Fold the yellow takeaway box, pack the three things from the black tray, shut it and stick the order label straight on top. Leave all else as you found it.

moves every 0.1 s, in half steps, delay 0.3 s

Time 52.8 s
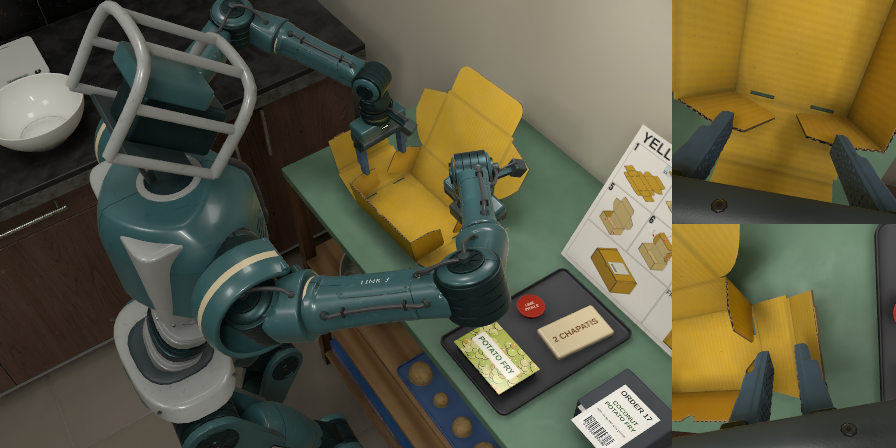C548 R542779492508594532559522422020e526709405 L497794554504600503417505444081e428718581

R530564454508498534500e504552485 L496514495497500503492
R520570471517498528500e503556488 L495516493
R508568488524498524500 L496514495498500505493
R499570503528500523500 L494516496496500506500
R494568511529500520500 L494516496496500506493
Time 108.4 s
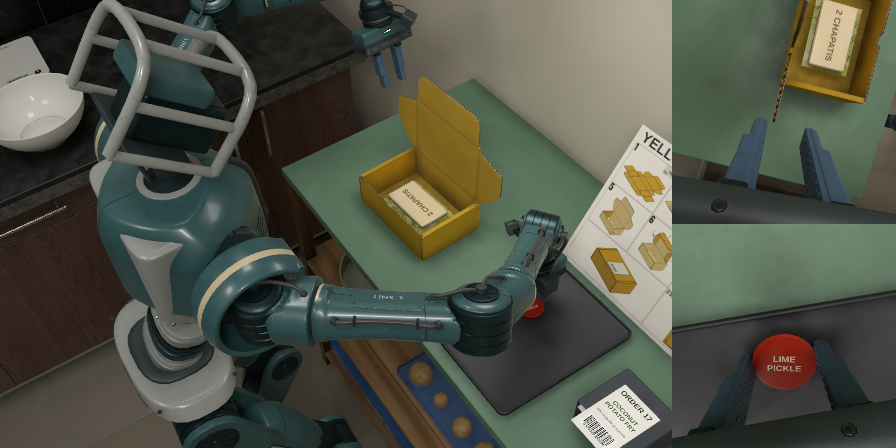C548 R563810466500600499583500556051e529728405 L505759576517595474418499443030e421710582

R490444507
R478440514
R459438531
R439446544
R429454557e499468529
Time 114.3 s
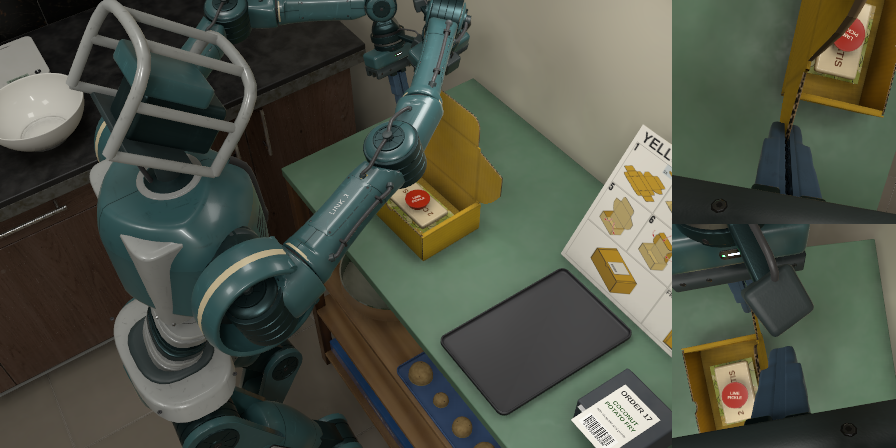C548 R525747561492592539582483555000e505711470 L509772573515595473417498444002e426715581

R472504482
R470508481
R467516480
R467524480
R470532481
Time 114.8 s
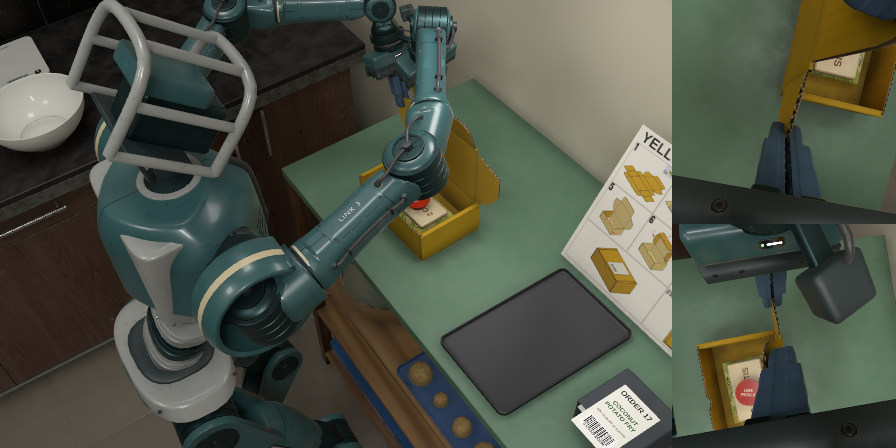C548 R519748557493591540582482554000e511708462 L509772572516595474416499445002e425715582

R476538484
R484544488e509510492
R490550493
R497550499
R503550503
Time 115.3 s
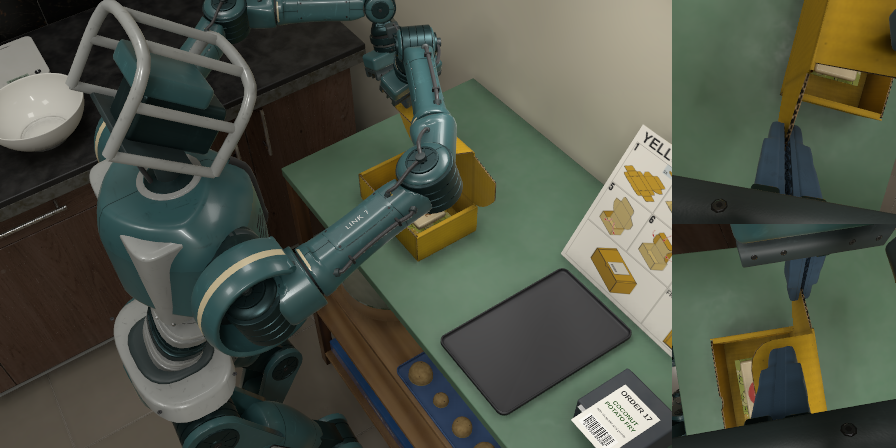C548 R512754553493591541582482554000e516710456 L509772572516595474416499445002e425715582

R501518502
R492464497
R501426487498500501530e495460489
R521426473
R546446456
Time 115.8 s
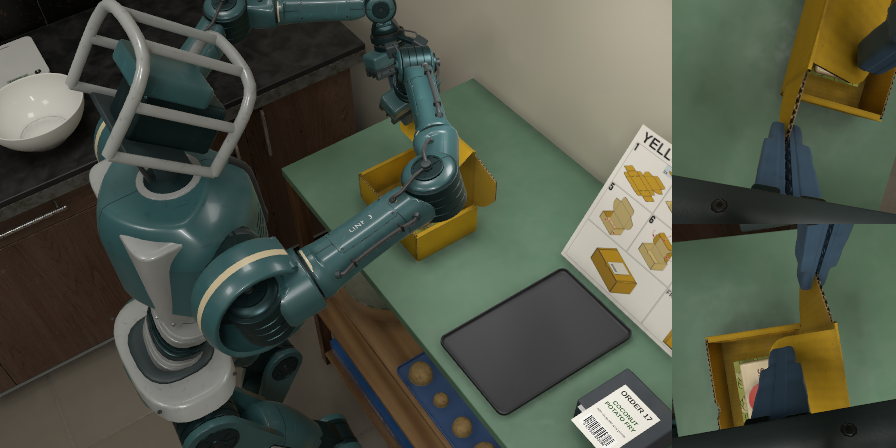C548 R511763552493591540582483555000e517714456 L509772572516595473417498444002e426715581

R563470435500500500500
R570486421e532498423
R572490416e528498420
R570490417e524502424
R571492419498500501500e520508430
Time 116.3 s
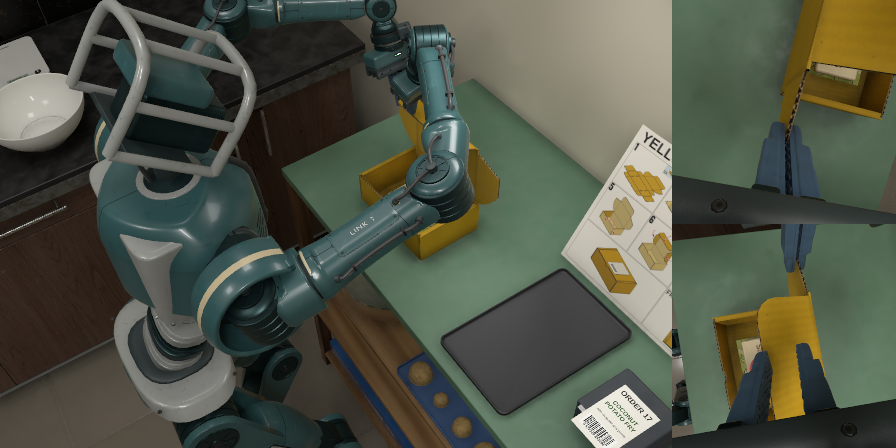C548 R519748542493592540582483555027e520707447 L509772573516595473417498444002e426715581

R572508425493500505500e514516448
R574532435487500510500e510522478
R574552446480500515500e505526507
R575560452477502517500
R558548464481502513500
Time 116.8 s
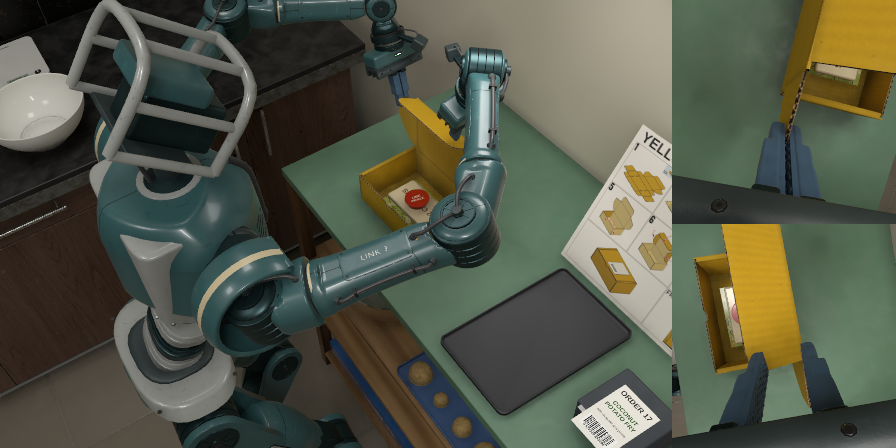C548 R538746520491592538582485555030e526708428 L509772573516595473417498444002e426715581

R527524482492500506500
hold
hold
R501500502
R497510503499502498496
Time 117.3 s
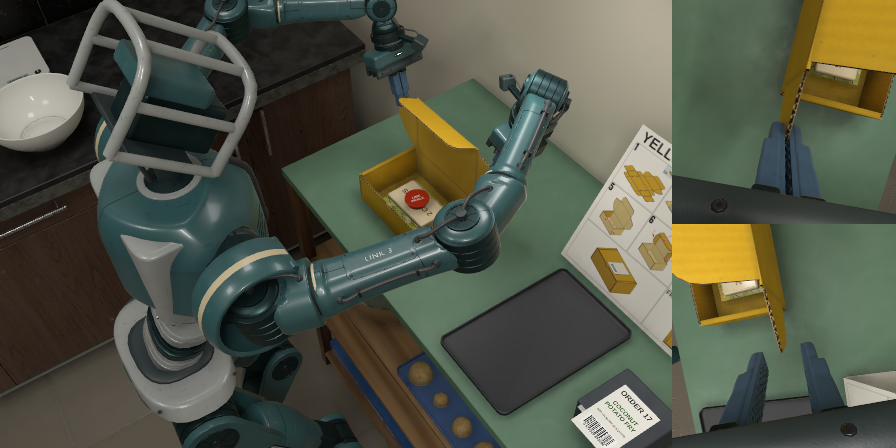C548 R554758509480595524583503555030e527715432 L509772573516595473417498444002e426715581

R487526506501504497500
R484538507501504497494
R486540508501502497500
R491538508
R492534508
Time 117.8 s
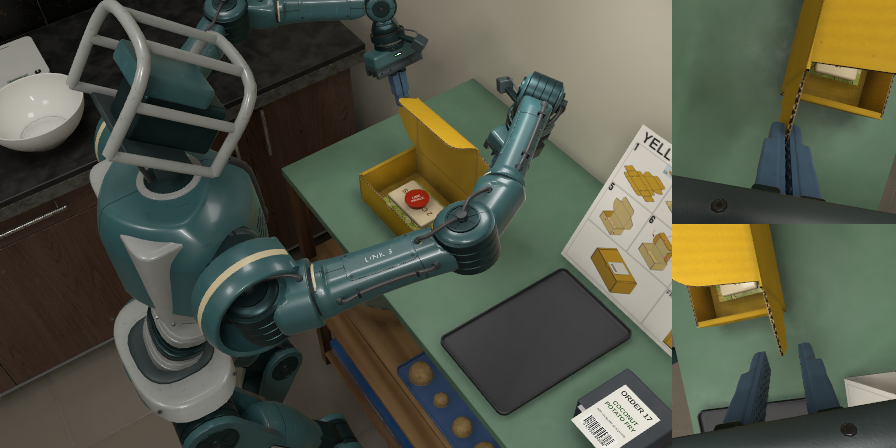C548 R553761510482595525584502554026e527716431 L509772573516595473417498444002e426715581

R494526507
R497512503
hold
R500500500
R500500500500500500480
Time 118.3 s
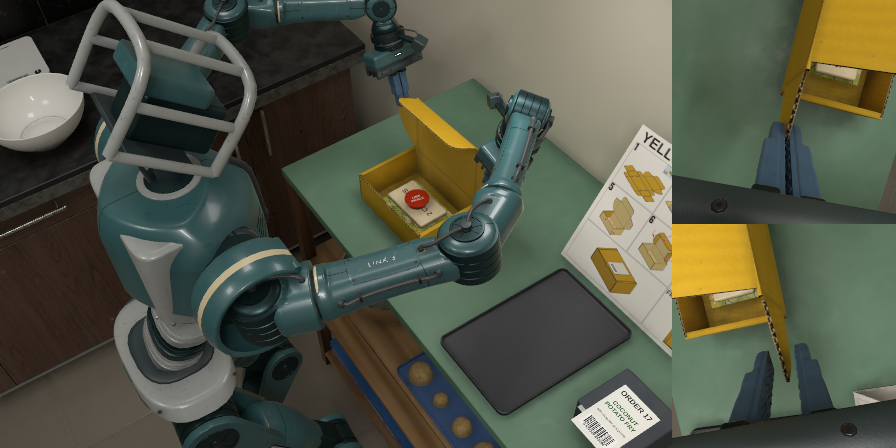C548 R550770512483595525584501554020e528720430 L509772573516595473417498444002e426715581

hold
hold
hold
hold
hold
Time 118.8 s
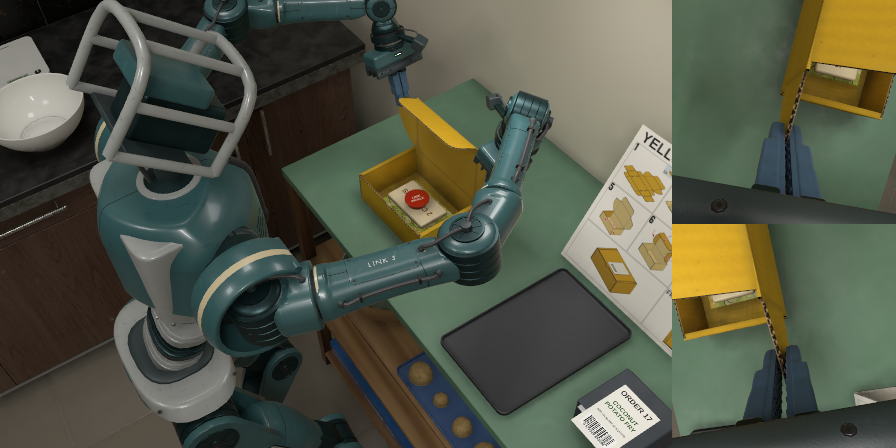C548 R550770512483595525584501554003e528720430 L509772573516595473417498444002e426715581

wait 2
R495500498500516500500e500488485 L493500494502486499500
R489500494500532500500 L487500490503470497500
R484500494500540500500 L486500489503462497500
R484500494500540500500 L490500487502462499500e473482508
R483500496500538500500 L492500486500462500500e480482504
R483500496498538501500 L492500486500462500500e479480503
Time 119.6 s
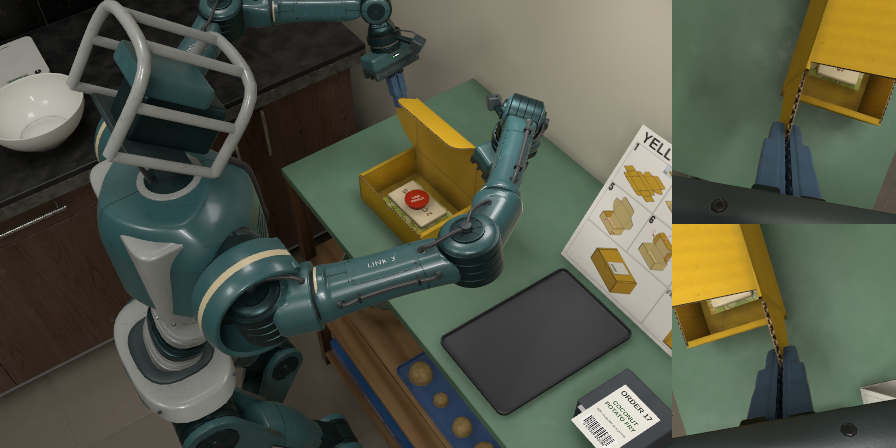C548 R549770511487595527590500544002e528718427 L508772572520595476424499435002e422714583

R482500499498538501500 L492500486500462500500
R482500499498538501500 L494500485500462500500
R483500501498538501500 L494500485500462500500
R483500501498538501500 L495500483498462501500
R482500504498538501500 L496500482498462501500
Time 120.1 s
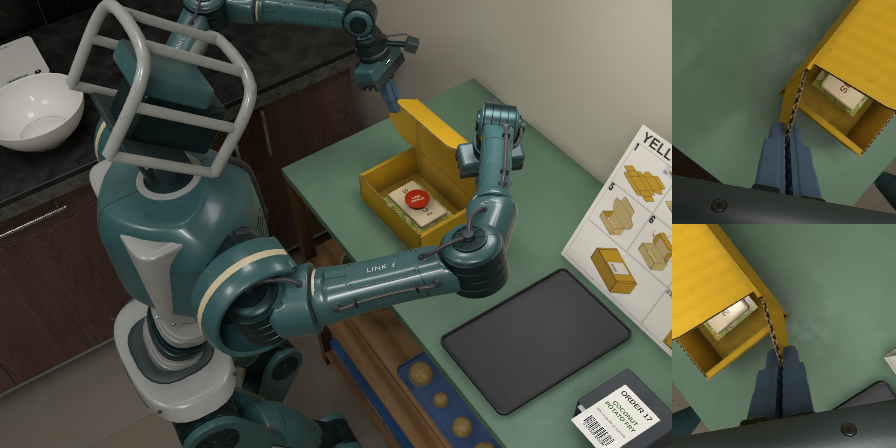C548 R545770510498595531600499509002e528715421 L505772569527595485451500413002e416710584

R482500504498538501500e495478509 L496500482500464500500e504474489
R483500505498538501500 L499500483500464500500e509478490
R484500507498538501500 L501500482498464501500e512480488
R484500509498538501500 L503500481498462501500
R484500509498538501500 L503500481500462500500
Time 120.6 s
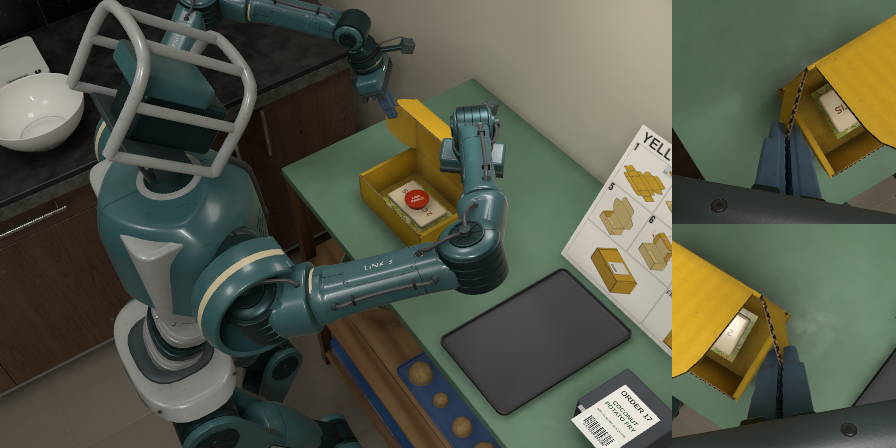C548 R540770510509595530596500473002e528711420 L504772564531595496485500401002e415705583

R485500511498536501500 L503500481500464500500
R485500511498536501500 L505500482498464501500
R486500513498538501500 L507500482498464501500
R486500513497538499500e488482533 L507500482500464500500
R487500515499536498500e487482536 L507502482500464500500
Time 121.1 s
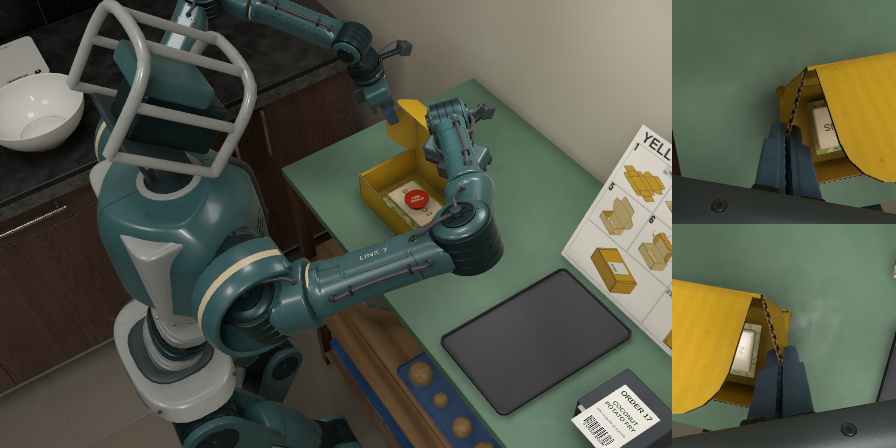C548 R536770512518595525580500441002e526707425 L504772560530595507521501402002e418700580

R487502515501534497500e487484534 L507502482501466497500
R482506510505530491500e489486525 L500508480504472489500
R477512503512524482500 L493512479511478480500
R474516496516514476500 L484518479515488474500
R474520492516504471500 L480522480518496470500e494510507
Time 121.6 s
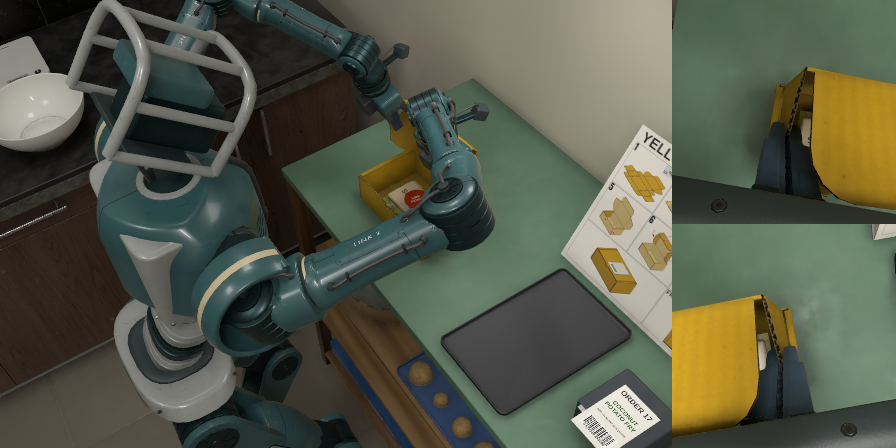C548 R533771515527595517554500416002e523703433 L505772556527595518553501415002e425696575

R476524491517500469500 L481526482519500470500e500528515
R476526491517500469500 L482528484519502470500e507546521
R478528490517498469500 L482530484518502470500e514548516
R479530492516498467500 L483532486519502470500e525550507
R482530493517498469500 L485534487520502471500e528566509
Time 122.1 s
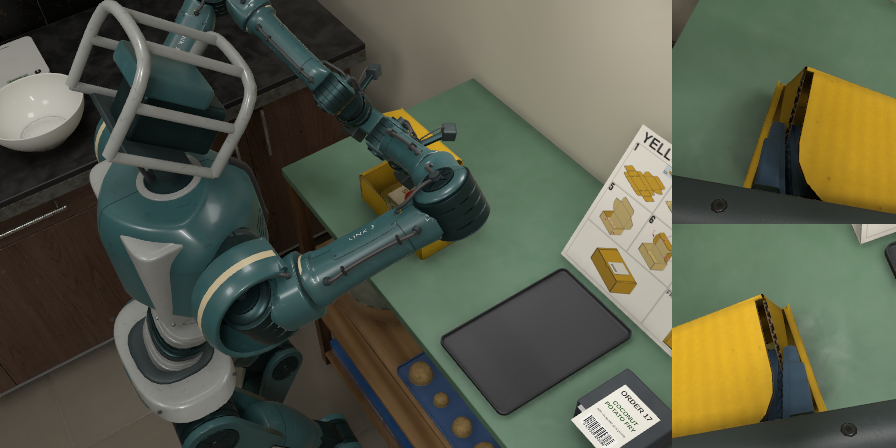C548 R527775513550582527543504410002e522699434 L501776552546581535563497422002e424696575

R482532495517498469500 L488534488520502471500e524586516
R486534497517498469500e505570541 L489536490520502471500e521604513
R487534499517498469500e511596530 L490536491520502471500e514608507
R488534499517498469500e506600528 L492538492520502471500e511610500
R489532500517498469500e499590527 L495536493519502474500e504602494
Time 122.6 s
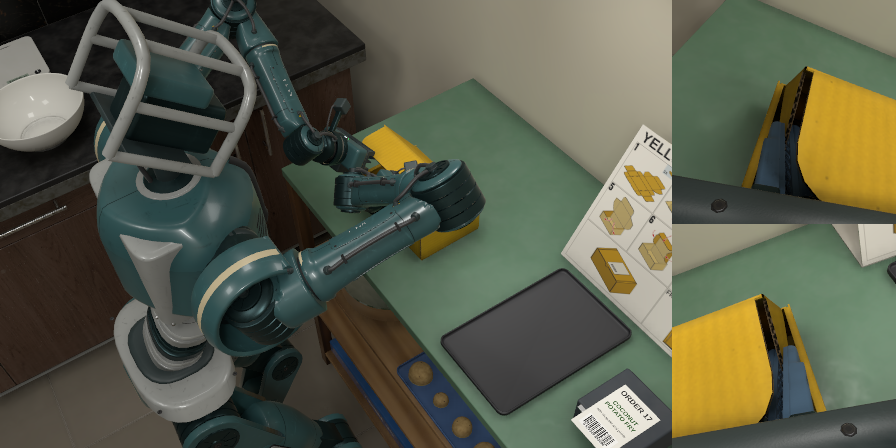C548 R523783510572557540544507411002e521706444 L497784549568556548561493421002e430713579

R492522501509498481500e496556517 L497524493511500486500e501560497
hold
L500504496501502502500
L500504496502502504500
hold
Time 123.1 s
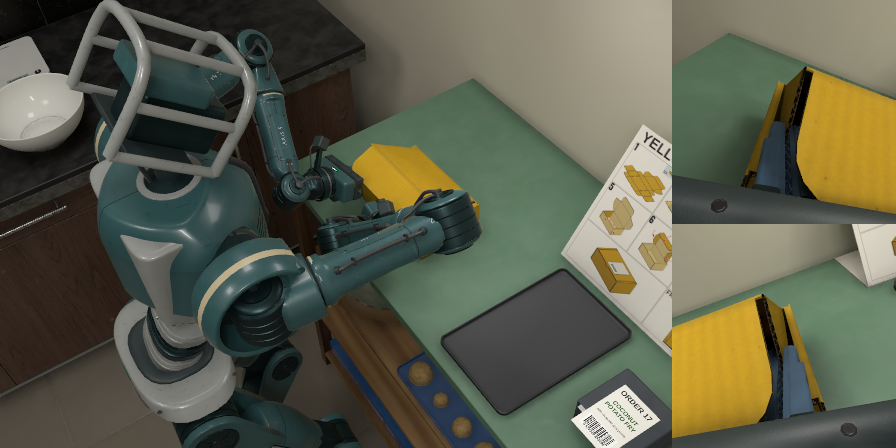C548 R521791509583529547546509412002e522728450 L495792547579528555559491420002e432738579

hold
R497502503497498499524 L501504497502502504524
hold
R499500503
R501498502498500501500
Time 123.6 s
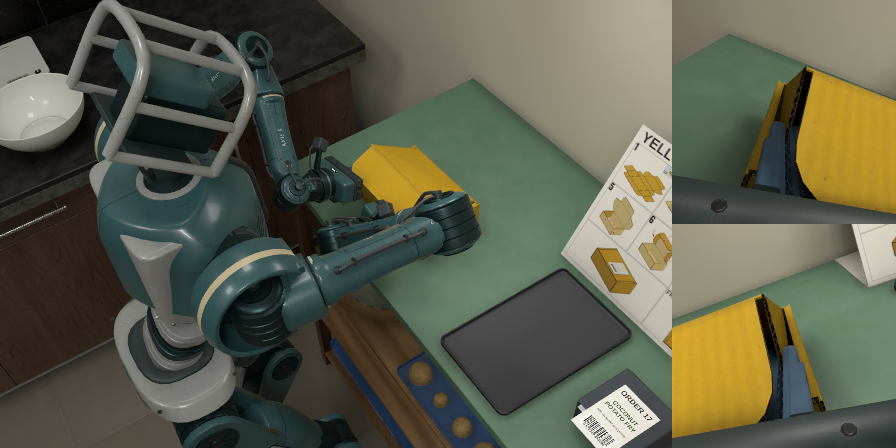C548 R520791509583529547547509412003e522728450 L494792547579528555559490420003e432738579

R499498498498500501500 L496500502
R489494490495496498500 L485496496504502505500e488506507
R479488481490492493500 L472490491510506507500e477514512
R472486477490492493500 L466486487510508507500e473518512
R476488476489494496500 L467486490508508508500e467516514
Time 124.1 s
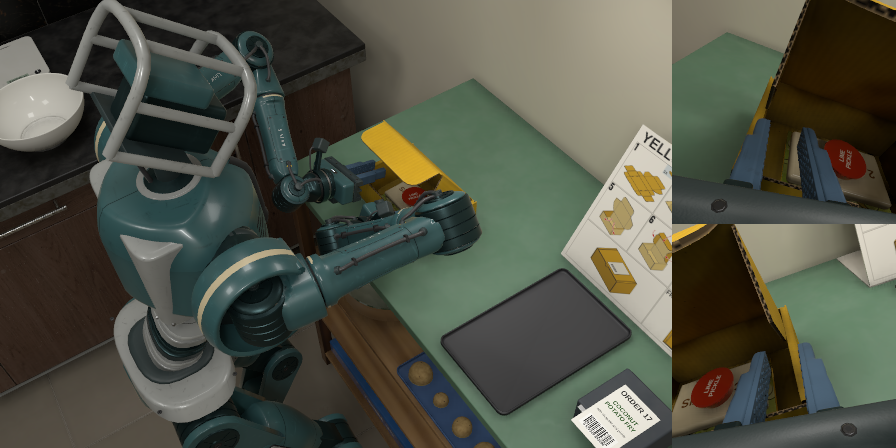C548 R520791509583530548548508412026e522728450 L494792547579529554558492419026e432738579

R500490470485492505500 L471488519501506517500e433498532
R523494464479488511474e526454430 L476486545496506530514e411464541
R533494466476486515500e531458401 L483480551494506536500
R531496471476484515500e522468401 L490478542492508536500
R525496482477482512500e516474408 L496474535492510536500
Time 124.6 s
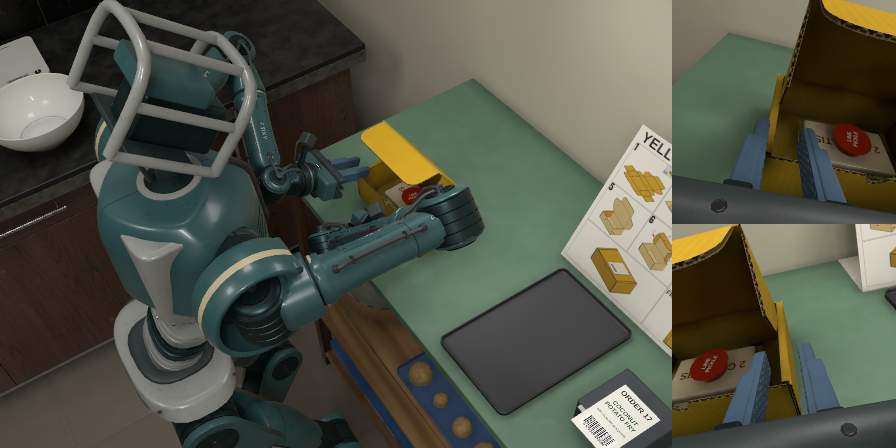C548 R516787502579535551555497416026e523723448 L486789548578536550553503415027e422741584

R518498492477478508500e509482422 L499472529492512536500
R514500498478476505500e504488435 L502472525492512536500
R513500499478476505500e502488440 L502470525492512536500
R514500498478476505500e499490444 L500470526494512536500
R514498498478476505500e497490449 L502470523494514536528
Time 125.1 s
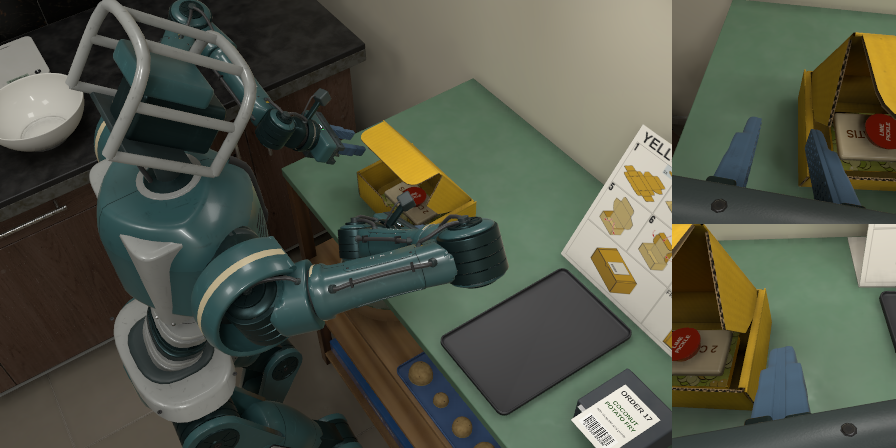C548 R522787497565554553569487429000e528715424 L484782558565564540543513410040e403724590

R514500498478476505500e496490456 L503470516496516535500
R514500498478474505500e494488461 L503468507497520532500
R514500498478474505500e493488468 L505466496500526526500
R514498498480476504500e494490476 L508464488502530523500
R513498499480476504500e496492480 L509466485503532523500
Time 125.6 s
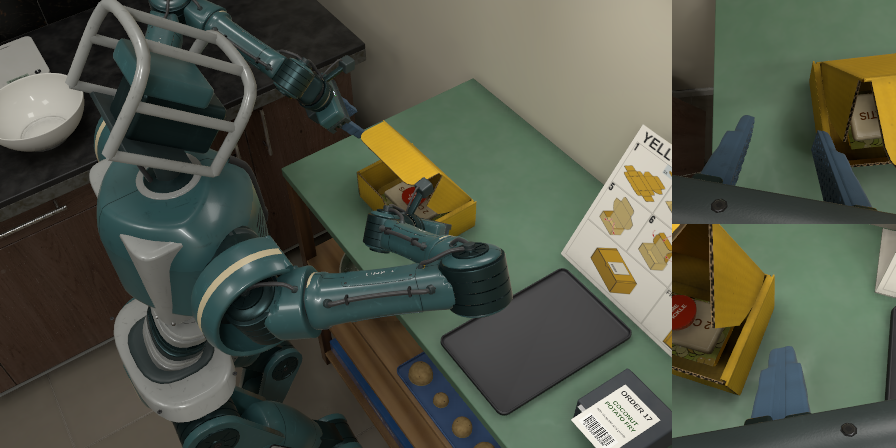C548 R526786496550568554584478450000e528712410 L485774563546584529525519405056e398711588

R511500500482472504500e495492485 L511466484503532521500
R505502502488470503500e497502479 L509466485503532521500
R501502506494468501500e499512483 L509464485504532520500
R500504509496468500500e501514482 L509464485504532520500
R500504509498468501500e500514485 L510466487503532523500
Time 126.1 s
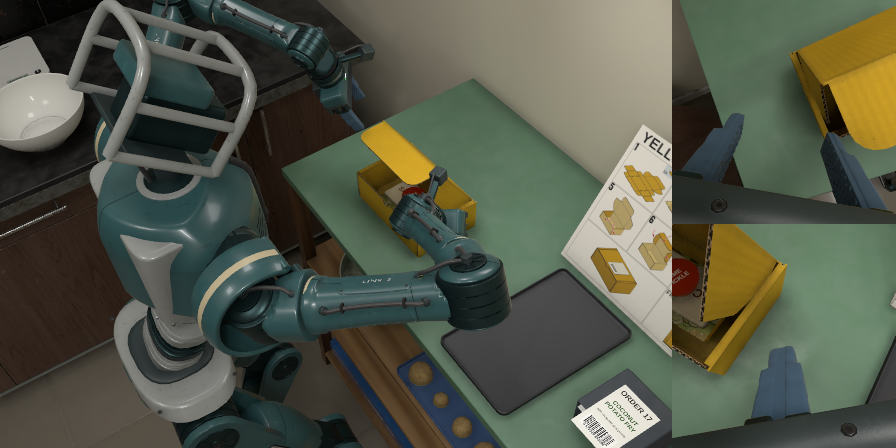C548 R529786496534579552594475476000e526709404 L487764560534592519493523403068e402704586

R497502508498466501500e500514485 L516472482501534522500
R499502507497466499500e500512491 L526480474500534520500
R497504508496466500500 L537492464496532517500
R497504508496466502500 L544502457495532518500
R499502507498466501500 L548504455492534517500
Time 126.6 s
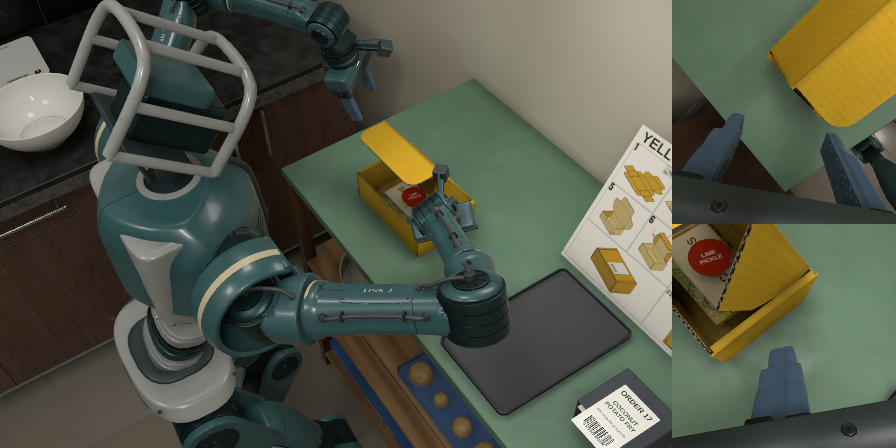C548 R529786498517580557597475506000e526713399 L490755556521597512459520411068e410699582

R499502507498468501500 L550504454492534517500
R499502507497468499500 L550504454492534517500
R495504509497468499500 L548504455494534516500
R487512521498472501500 L548504455494534516500
R481518530500480500500 L544504457494530516500e567510444
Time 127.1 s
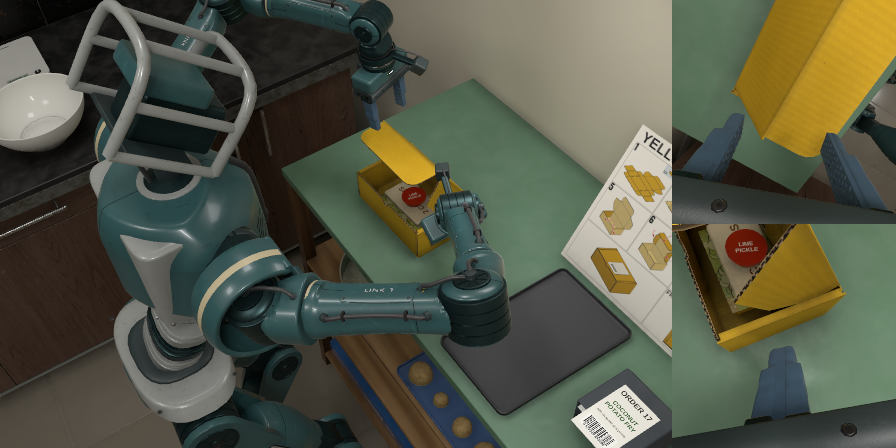C548 R529787500500582557591476535000e527713400 L503755544507600502432506427068e428700575

R485514522500490500500 L529502472495518509500
hold
hold
L499500503500500500500
hold
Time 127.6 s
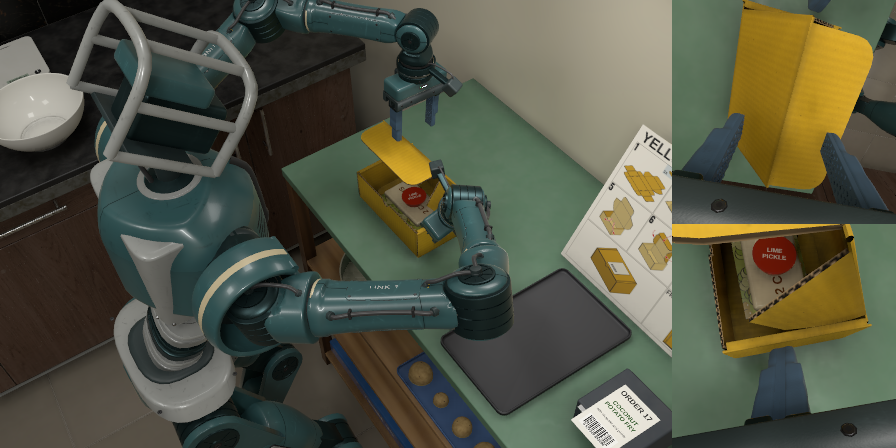C548 R526790505489582556583476551000e528718405 L513756534494600496416493446068e445703563

hold
hold
hold
R493512510 L493516499499500503496
R487524519e504504529 L485534500498500505500
R488530518e504506529 L481542502496500506500
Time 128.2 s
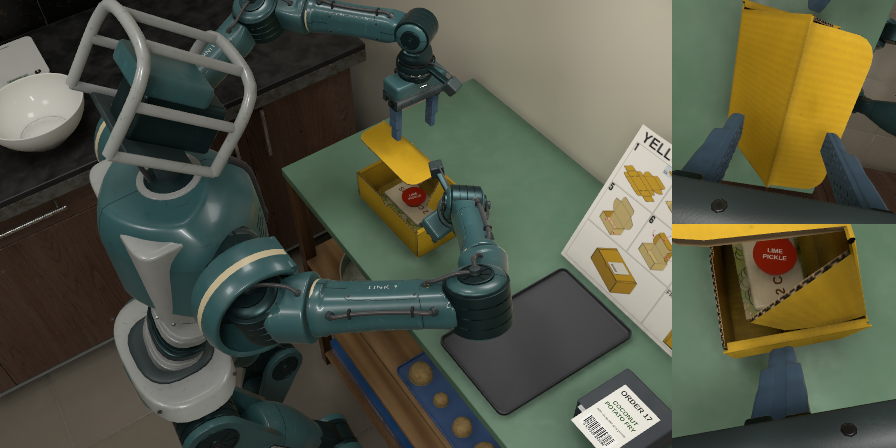C548 R526790505490582556583476551000e528718405 L513756534494600496416493446068e445703563

R494524511e502502519 L480540500494500507500
R497518503e501506508 L486534497495500509500
Re501508508 L496530500495500509500
L503526503
L503526503
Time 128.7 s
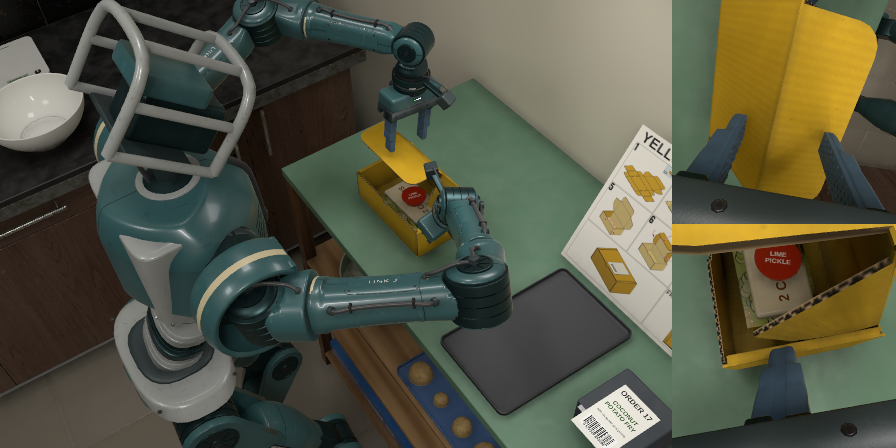C548 R524794508490582556583475550000e529718410 L508765534489599493417487446064e445707565

L504524505
L506524504
L506524504
L504520505503500497495
L503516503510500487500
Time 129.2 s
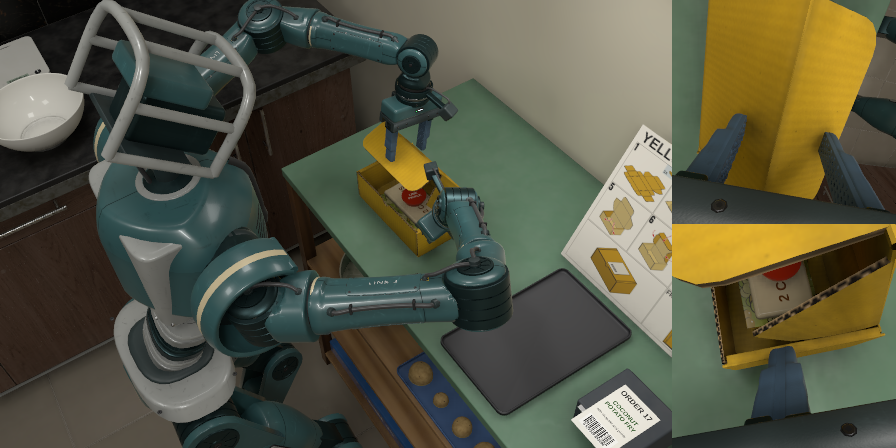C548 R524794508490582557583475550000e529719410 L509771534486599491417484447064e446711565

L501516502514500477488e479482516
L501516502517500473500
L498516501517500473492
L495520498517500473500
L489524494517500475500
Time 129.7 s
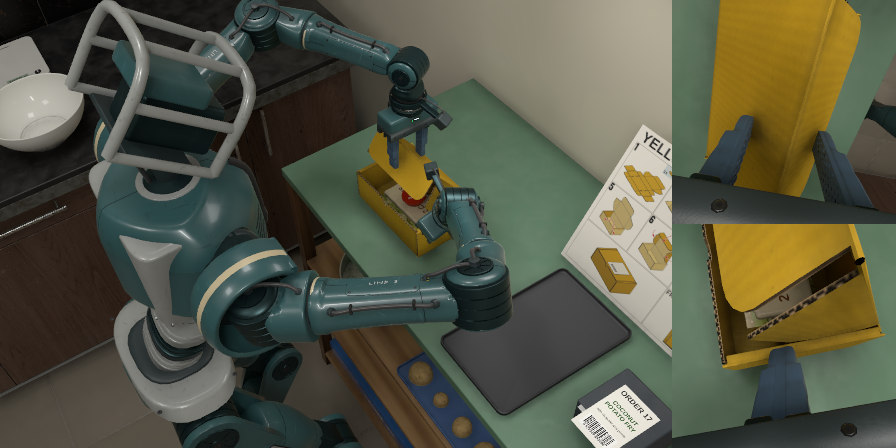C548 R524794508490582557583475550000e529719410 L509776535498600499416498446052e444711567

L488526492517500475500
L489526494517500475500
L489528494516500476500
L491530495516500476500e501494497
L492532497516500476500e507498495
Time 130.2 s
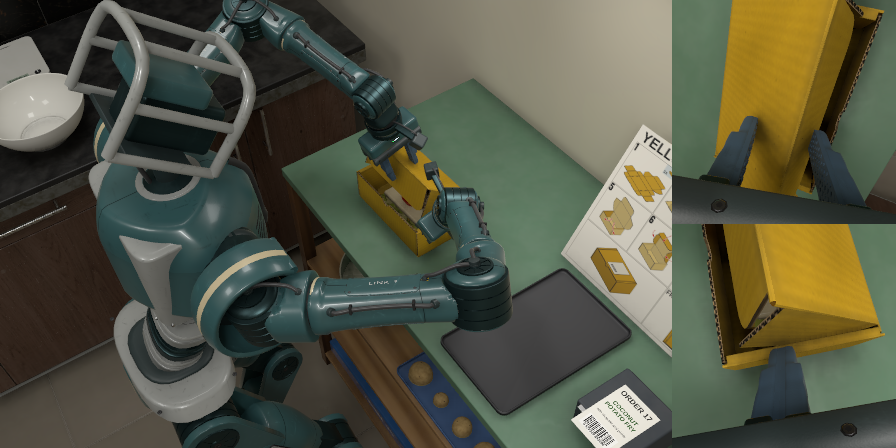C548 R524794508490582557583475550000e529719410 L506781533523596515419527448046e439707571

L494530496515500478500e512504493
L494524496504500494500
L491518495490502513504
L488518492483502527500
L488518492481500532509
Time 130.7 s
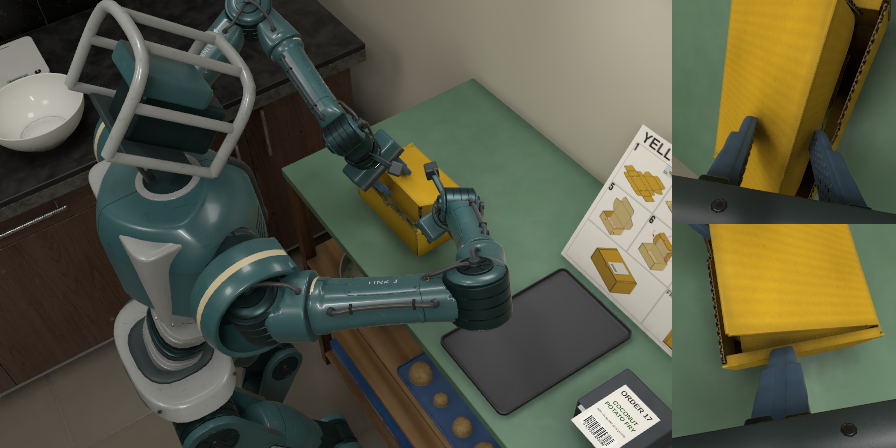C548 R524794508490582557583475550000e529719410 L504788531543586528428551454046e440706570

L485518491480500533500
L489518494478500534508
L491518495480500533500
R499514498 L497520497480500529500
R502498490 L499520498484500522500e508520499
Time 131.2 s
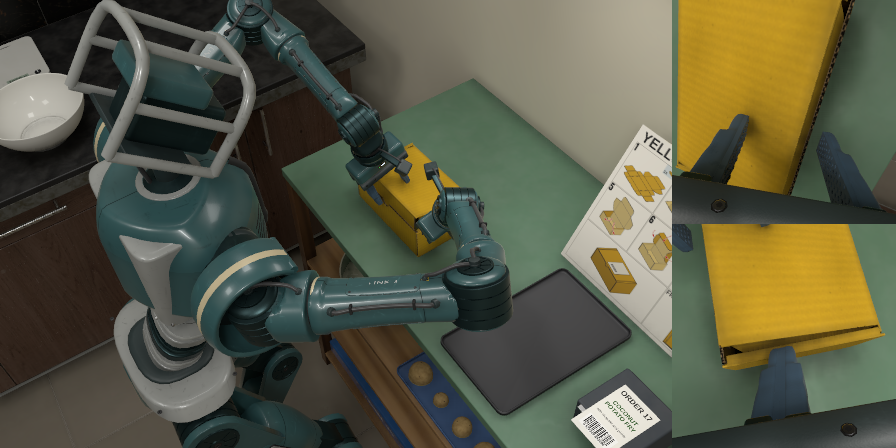C548 R524794509490582557583475550000e529719410 L500792529521597514418525448065e440709571

R509480476497500497530 L500518500489500516500
R520468452498502490500 L501512502495500509500
R530466430498506486500e482470429 L500504500
R537472414497508484500e476480415 L500488500
R540476406496508482500e470506402 L501470502498500501460
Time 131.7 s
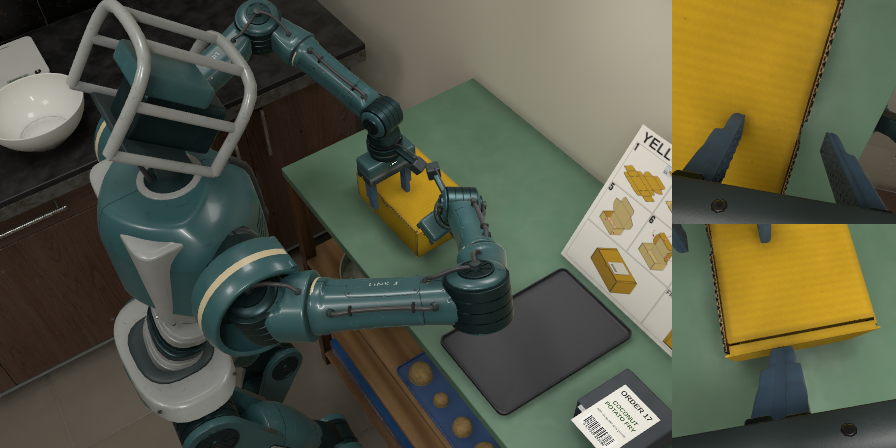C548 R525791505491583556582475551000e529718407 L499796528501600501416501446067e442715571

R539478400496508482500 L502456510497500499460
R539478400496508482500 L502456523497500499460
R538482403496508482500e448532401 L505460546494500496460
R540486402497508479500 L510466563490500493460
R541490399496508480500 L510468572488500492460
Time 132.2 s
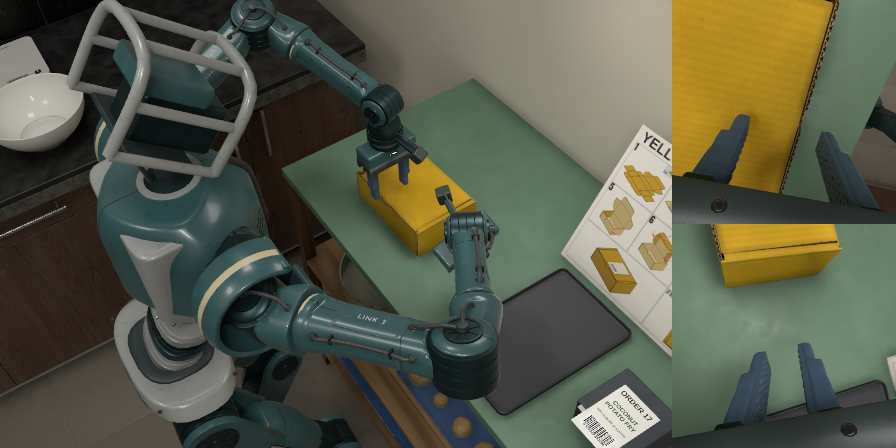C548 R535784480508584554581463545029e521716383 L499789530501600499416500446054e440713571

R539488400496508482500 L510466572488500492500
R539492400496508482500 L509466570488500492500e462502523
R539494400498508481500 L509468566489500494500e466498517
R539496400498508481500 L506480543494500496500
R538500398496508482500
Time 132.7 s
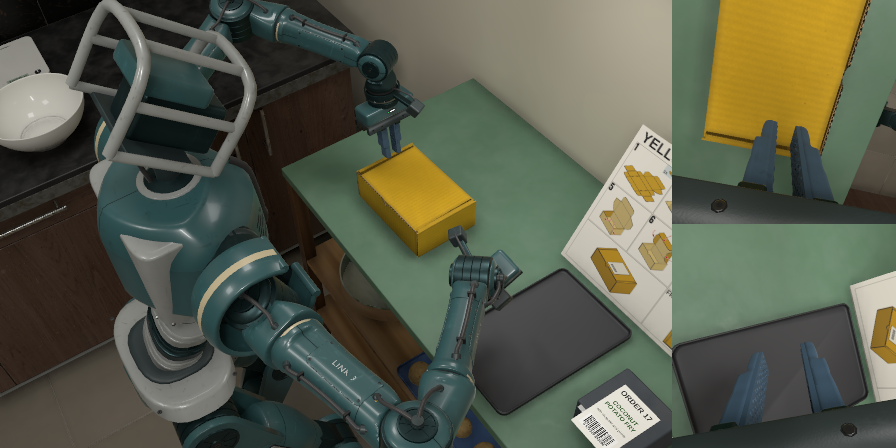C548 R545780454527582550576450541030e505726359 L502779547507599490416500446009e430713579

R540502397496510482500
R540502397496510482500e426540471
R539502400496508482500e435538481 L500500500
R539502400497508479500e440532487
R539504400497508479500e442524488
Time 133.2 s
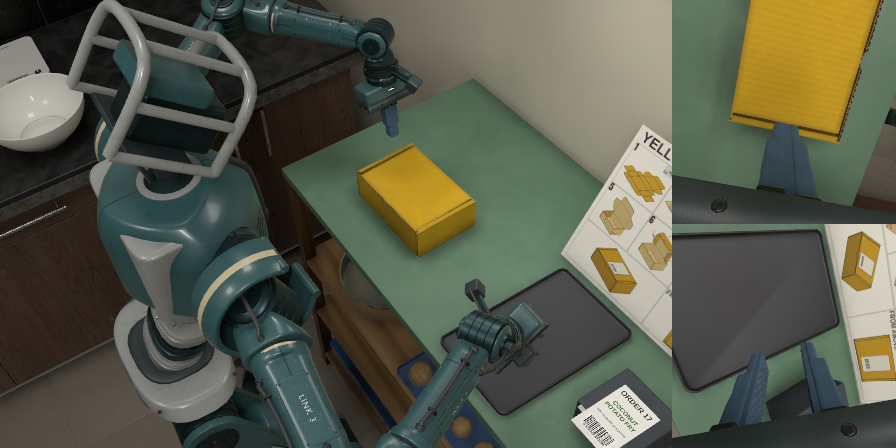C548 R556780426545577546570438536030e484737345 L503776555509599486416500446000e425713581

R537508401498508481500e451522493
R537508401498508481500e459520496
R535508406496508482500e466516497
R522504440497506488500e482508499
R508500479e494504501
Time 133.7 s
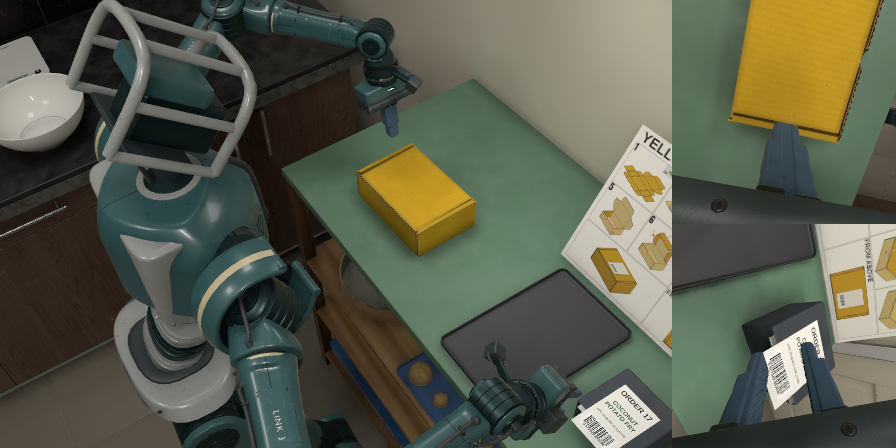C548 R566781399561568540560427533030e468745342 L503776555509599486416500446000e425713581

hold
hold
R497520503
R493540505500498500500
R493548505500496500500
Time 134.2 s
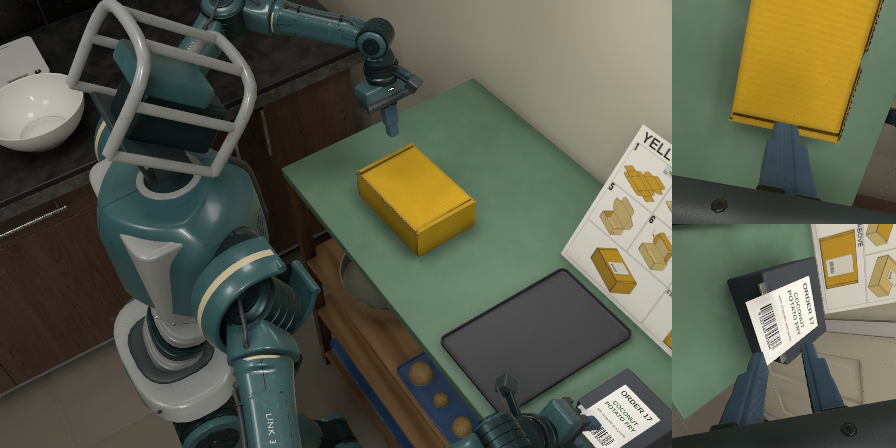C548 R569782388567564537556423532030e463747341 L503776555509599486416500446000e425713581

R496544506e501508502
R505532511500498500500
R514520511
R519512513
R521504513
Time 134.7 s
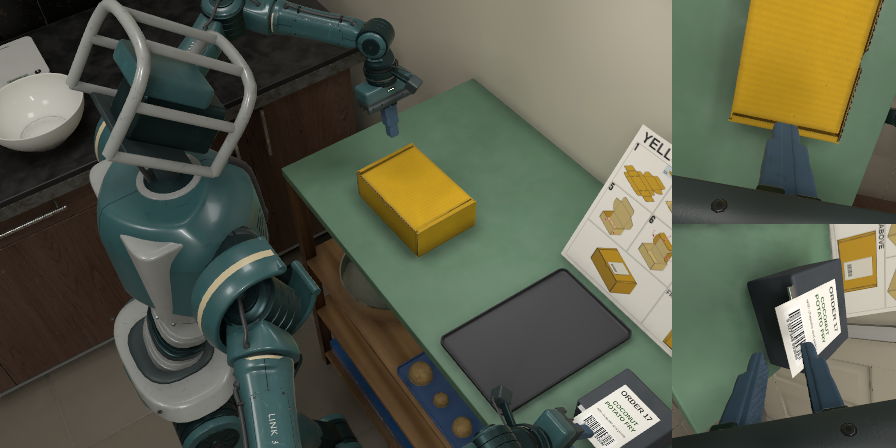C548 R568792390566564538555424533030e463748341 L503776555509599486416500446000e425713581

R521500513
R518498512500500500470
R512494508
R505490502
R504486500
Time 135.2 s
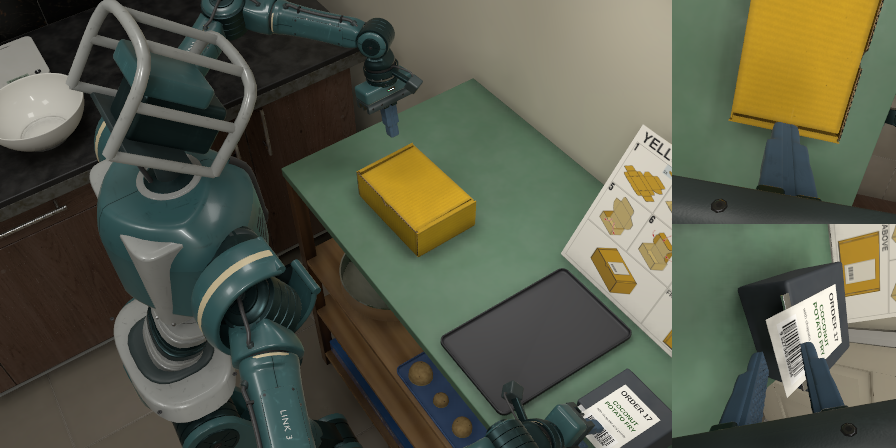C548 R574794393566565538555424533030e469746342 L503776555509599486416500446000e425713581

R508486503
R509494505
hold
hold
R503502503
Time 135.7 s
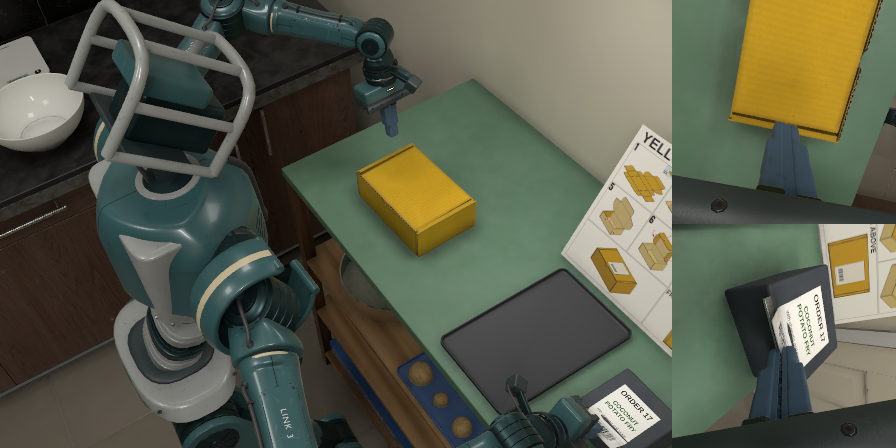C548 R575790394567564539555423533000e471745342 L503776555509599486416500446000e425713581

R509492505
R513480510e515500504
R518468512
R518468512
R518466512
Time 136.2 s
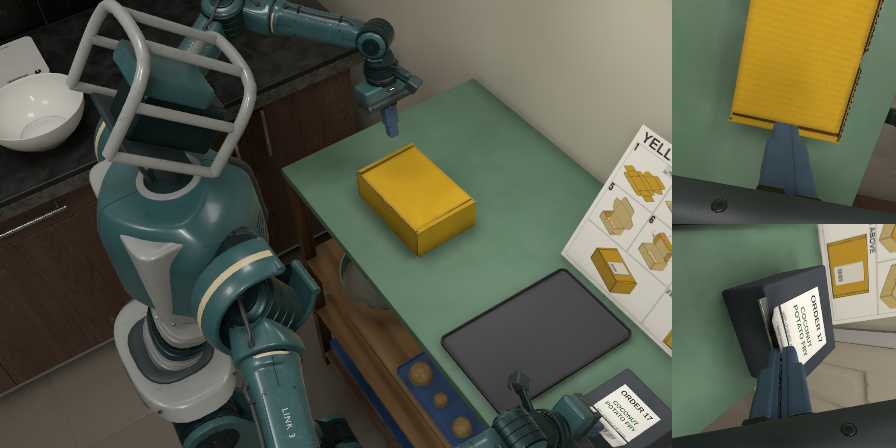C548 R576788394566564538555424533000e472745342 L503776555509599486416500446000e425713581

R518462512
R516458511
R505456517
R494458527502500499500
R476466550501500497500e500504500
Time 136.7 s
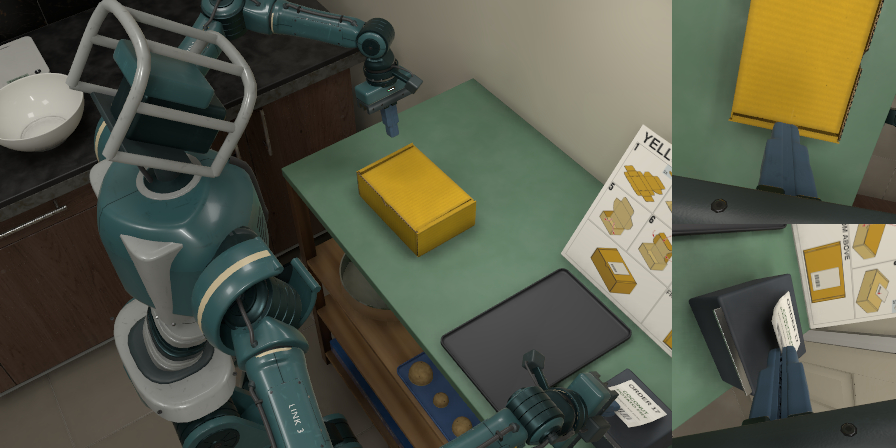C548 R581779398566565538555424533000e477743344 L503776555509599486416500446000e425713581

R460476574503500497500e500504500
R451488587502500495500e505500502
R449498592502500495500e516494506
R455502596505498496500e528486509
R460504598505498496500e543470514
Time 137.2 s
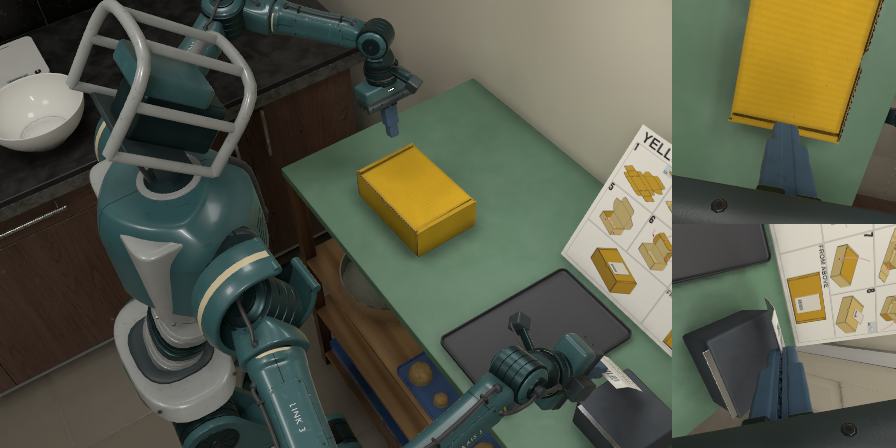C548 R575770411567563539554422532000e479742344 L503776555509599486416500446000e425713581

R466504602503500497500e562456523
R471504604503500497500e580448539
R477504606505500496500
R481506607505500496500
R481504607505500496500
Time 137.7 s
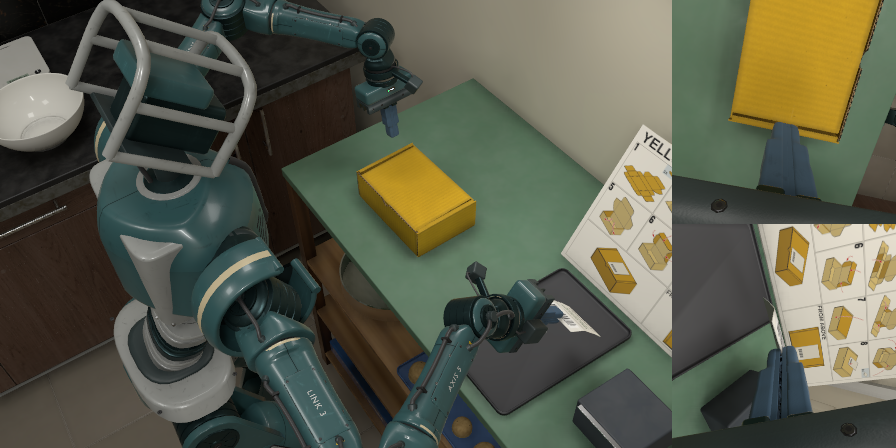C548 R564770437570559541550419531000e489736348 L503776555509599486416500446000e425713581

R476502604503500497500
R466502602503500497500
R458504597505498496500
R450504594504498494500
R444502590e548488610
